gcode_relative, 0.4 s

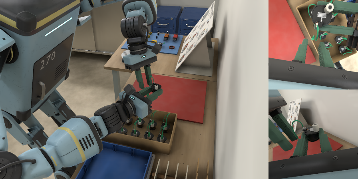R 505 -21 183, 50 86 0, 86 -50 2, 25. L 458 18 177, 24 -18 -95, -60 -80 0, 26. Base. Camera 644 -653 667, -26 76 -60, 95 30 -4

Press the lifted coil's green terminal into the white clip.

T1 G91 G1 X0.0 Y0.0 Z0.0 A0.0 B0.0 C0.0 S0.2
T2 G91 G1 X0.5 Y0.8 Z-4.7 A-0.1 B-0.6 C-0.4 S26.4
